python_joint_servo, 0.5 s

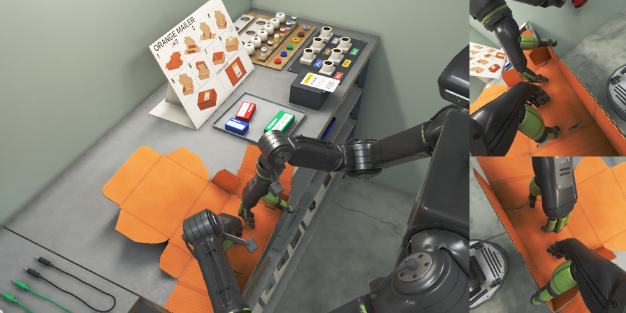R joints 39 12 -43 102 35 -111 23, 413 -57 860, -40 -22 -89, 78 43 -46, 94, tips 15 -10 124, 21 99 125, 4 99 125, -12 97 122, -27 97 106. L joints 43 28 -47 91 74 -75 -44, 463 65 837, 1 -1 -100, -7 100 -1, 57, tips 15 -10 124, 21 -82 125, 4 -82 125, -12 -83 122, -28 -85 109. Torso joints 424. Base. Camera 119 696 1797, 34 -66 -67, -89 -46 0
right.servo_j([0.683, 0.216, -0.744, 1.776, 0.614, -1.934, 0.394])
right.gripper.move(0.094)
right.move_thumb(0.015, -0.010, 0.124)
right.move_index(0.021, 0.099, 0.125)
right.move_middle(0.004, 0.099, 0.125)
right.move_ring(-0.012, 0.097, 0.122)
right.move_little(-0.027, 0.097, 0.106)
left.servo_j([0.748, 0.488, -0.827, 1.586, 1.290, -1.305, -0.774])
left.gripper.move(0.057)
left.move_thumb(0.015, -0.010, 0.124)
left.move_index(0.021, -0.082, 0.125)
left.move_middle(0.004, -0.082, 0.125)
left.move_ring(-0.012, -0.083, 0.122)
left.move_little(-0.028, -0.085, 0.109)
torso.move(0.424)
base.move(0.000, 0.000, 0.000)

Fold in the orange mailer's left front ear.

right.servo_j([0.670, 0.222, -0.750, 1.763, 0.605, -1.907, 0.385])
right.gripper.move(0.078)
right.move_thumb(0.015, -0.007, 0.125)
right.move_index(0.021, 0.098, 0.126)
right.move_middle(0.004, 0.098, 0.126)
right.move_ring(-0.012, 0.094, 0.122)
right.move_little(-0.027, 0.095, 0.107)
left.servo_j([0.733, 0.488, -0.833, 1.568, 1.286, -1.293, -0.794])
left.gripper.move(0.054)
left.move_thumb(0.015, -0.012, 0.124)
left.move_index(0.021, -0.081, 0.125)
left.move_middle(0.004, -0.082, 0.126)
left.move_ring(-0.012, -0.082, 0.121)
